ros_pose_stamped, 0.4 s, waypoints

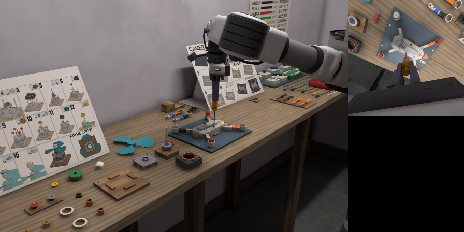R 637 62 149, 0 0 -100, 66 -75 0, 17. Base. Camera -33 947 504, 65 -67 -36, -71 -70 0
pose: {position: {x: 0.6368, y: 0.0615, z: 0.1489}, orientation: {x: 0.937, y: 0.350, z: 0.002, w: 0.001}}
gripper: {position: 0.0166}
base: {forward: 0.0000, left: 0.0000, turn_left: 0.000}

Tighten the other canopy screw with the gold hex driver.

pose: {position: {x: 0.6372, y: 0.0615, z: 0.1520}, orientation: {x: 0.710, y: 0.705, z: 0.003, w: -0.001}}
gripper: {position: 0.0076}
